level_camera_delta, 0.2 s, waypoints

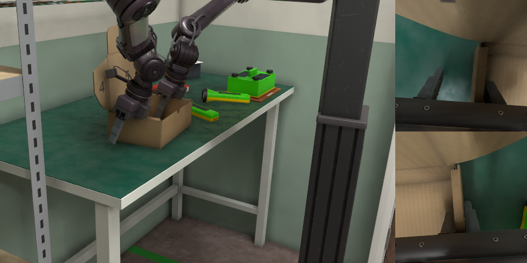R -98 435 1381, -34 93 12, 34 0 94, 10. L -189 431 1156, -38 93 2, 34 12 93, 58. Base. Camera 458, 1 33 94, 100 -4 0

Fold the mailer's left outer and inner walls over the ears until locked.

R501502505501500500499 L501514493501501511498 B500500500
